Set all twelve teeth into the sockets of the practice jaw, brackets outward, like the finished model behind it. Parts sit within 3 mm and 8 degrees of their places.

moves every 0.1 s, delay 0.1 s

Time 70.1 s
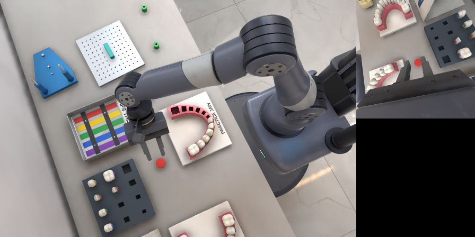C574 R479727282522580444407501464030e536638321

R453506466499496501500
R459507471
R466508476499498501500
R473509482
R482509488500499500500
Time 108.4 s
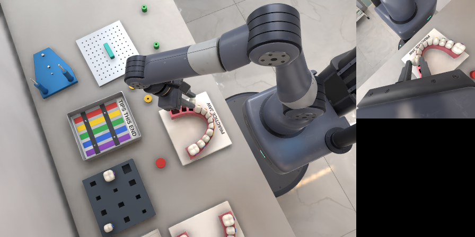C574 R511727328560580495492500400023e544632328

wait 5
R500500500
hold
hold
hold
R501504500
R501509499
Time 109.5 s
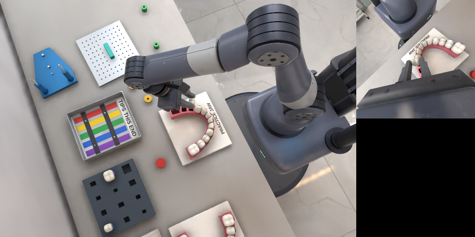C574 R511728328560580495492500400023e544632328

R500513499
R500515500
R501516501
R501515501
R501513500
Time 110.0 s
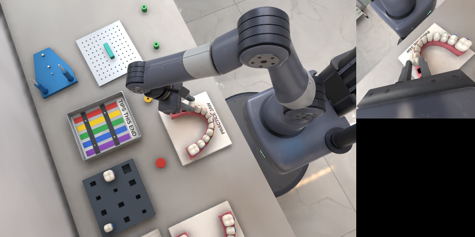C574 R511736328560579495492500400023e540635329

R500511500
R500509500
R500508500
R501506500
R501503500
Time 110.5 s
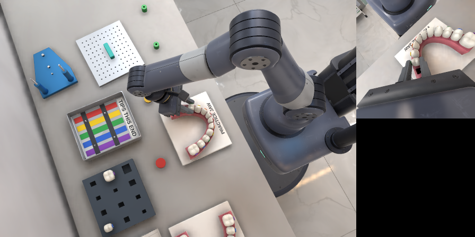C574 R511741328560580495492500400023e537637329

hold
hold
R501501500500501500510
R501501500500501500507
R501501501500500500500
hold
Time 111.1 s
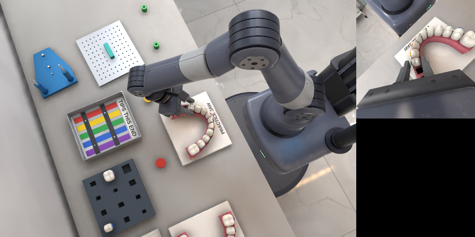C574 R511741328560580495492500400030e537637329

R501496500
R501485500
R496476494500502500500
R488474482500506500500
R479478468500510500509
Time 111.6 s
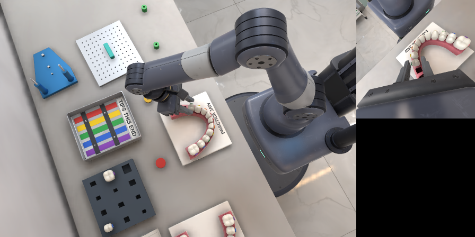C574 R508733324560580492488500401030e540635327

R472485456500514500500
R468490448500517500500
R466494446500518500500
R464496445499519500500
R464497445499519500500
